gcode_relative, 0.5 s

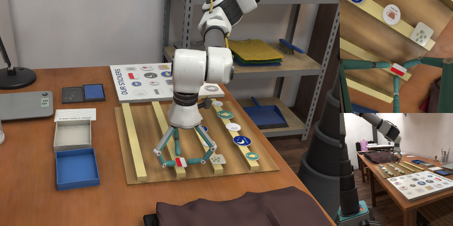R 544 68 1, 0 0 -100, 6 100 0, 38, tips 0 -26 167, 22 12 167, -22 13 167. Base. Camera 820 834 636, -26 -83 -50, -96 27 6

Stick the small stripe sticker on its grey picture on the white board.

G91 G1 X0.0 Y0.0 Z0.0 A0.0 B0.0 C0.0 S24.2
M100 (thumb) 0.0 8.5 0.5
M100 (index) -6.1 -2.9 0.7
M100 (middle) 6.2 -3.0 1.3
